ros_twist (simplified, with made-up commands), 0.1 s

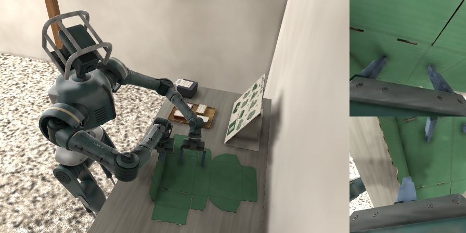R 388 -7 113, 1 0 -100, 100 9 1, 0. L 517 91 18, 5 -50 -86, 100 9 0, 100. Base. Camera 678 -942 1136, -19 76 -62, 97 26 2

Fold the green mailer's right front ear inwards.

right_twist: {linear: {x: -0.001, y: -0.004, z: 0.003}, angular: {x: 0.00, y: 0.00, z: 0.00}}
right_gripper: {position: 0.000}
left_twist: {linear: {x: 0.000, y: 0.000, z: 0.000}, angular: {x: 0.00, y: 0.00, z: 0.00}}
left_gripper: {position: 0.100}
cmd_vel: {linear: {x: 0.000, y: 0.000}, angular: {z: 0.00}}
